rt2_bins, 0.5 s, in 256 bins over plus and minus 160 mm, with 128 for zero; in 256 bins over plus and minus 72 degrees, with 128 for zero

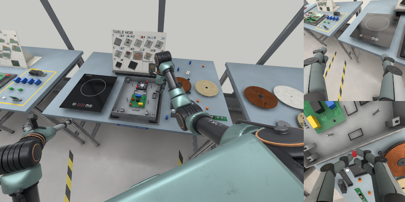R 598 -282 960, -1 0 -100, 64 -77 0, 3, tips 0 -11 146, 12 12 148, -12 5 145. L 509 294 1067, 80 13 -59, -2 -97 -24, 126, tips 0 75 145, 12 -74 147, -12 -74 147. Base. Head -22 52. Camera 123 -28 1537, 57 -23 -79, -37 -93 0

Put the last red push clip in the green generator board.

0 148 199 112 128 128 137 255 128 128 128 128 127 128 128 128 128 128 128 128 128 128 128 0 128 128 128 128 128 128 128 128 128 128 128 128 128 128
